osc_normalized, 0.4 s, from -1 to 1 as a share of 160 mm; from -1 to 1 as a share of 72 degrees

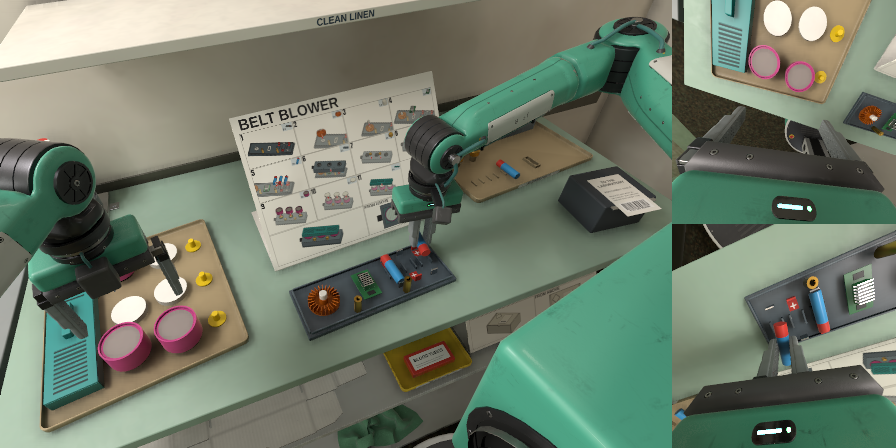R 459 -91 63, -1 0 -100, 33 95 -1, 16. L 491 389 187, 0 0 -100, 0 -100 0, 110. Base. Camera 96 294 610, 62 -35 -70, -52 -85 -4

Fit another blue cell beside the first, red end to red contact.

[-0.055, 0.170, -0.057, -0.001, 0.000, 0.121, 0.99, 0.001, 0.003, -0.002, 0.000, 0.000, 0.000, -1.00, 0.000, 0.000, 0.000]
